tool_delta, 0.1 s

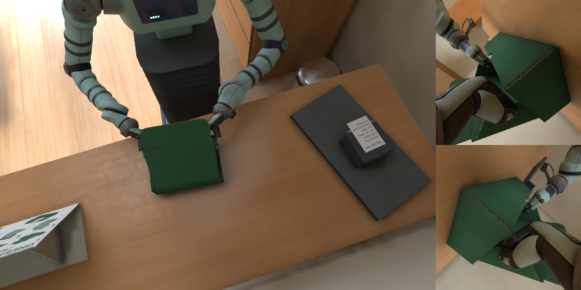R -252 881 274, 16 13 -98, 99 -2 16, 0, tips 13 33 104, 19 44 105, 4 46 104. L -44 883 310, 19 14 -97, 98 1 20, 0, tips 12 -34 103, 15 -44 105, 3 -45 103. Base. Camera 983, -3 94 34, 100 3 0

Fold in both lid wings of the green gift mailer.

R502500503500501499501t500500500i501502500m500502500 L500500501500500500500t506482491i502515493m501501501 B500500500
